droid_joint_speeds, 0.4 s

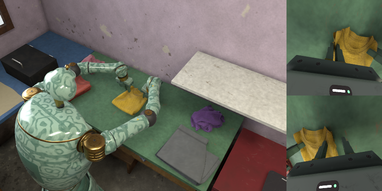R joints 100 17 -89 54 -106 83 3, 689 -88 26, 11 31 -94, 16 -94 -29, 46. L joints 100 15 -89 64 -122 90 29, 666 67 24, 16 -13 -98, 10 -98 15, 7. Torso joints 194. Base. Camera -245 -833 1296, 53 45 -72, 64 -77 0

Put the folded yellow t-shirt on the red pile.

[0.01, -0.03, 0.00, 0.01, -0.01, 0.01, 0.04, 0.58, 0.00, 0.00, 0.00, 0.00, 0.00, 0.00, 0.00, 0.93, 0.000, 0.000, 0.000, 0.000]
